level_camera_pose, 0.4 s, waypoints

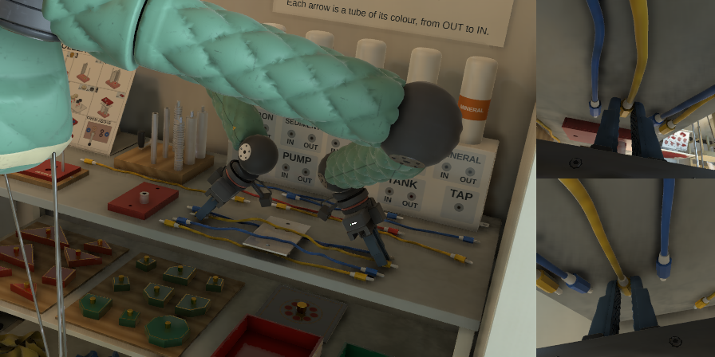R 306 672 1298, 53 82 -22, 37 1 93, 13. L -86 674 1453, -54 81 21, -37 0 -93, 14. Base. Camera 1535, 3 37 93, 100 -9 0
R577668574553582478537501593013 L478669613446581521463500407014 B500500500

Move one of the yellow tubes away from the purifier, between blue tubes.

R576669574553582479536500593000 L478669613447582521464500407000
